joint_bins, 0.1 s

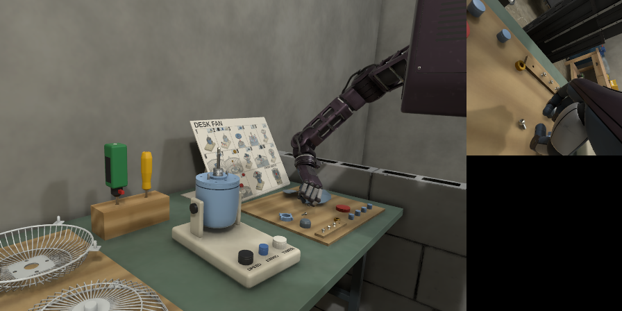R joints 73 41 -125 70 -38 61 18, 400 -192 42, 13 32 -94, -91 42 1, 6, tips 14 26 91, 15 53 92, 5 37 62, -8 34 55, -18 33 50. Torso joints 744. Base. Camera -21 635 363, 64 -74 -20, -75 -66 4

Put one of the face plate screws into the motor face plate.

128 131 129 131 132 122 137 20 128 128 128 128 128 128 128 128 128 128 128 128 128 128 128 128 128 128 128
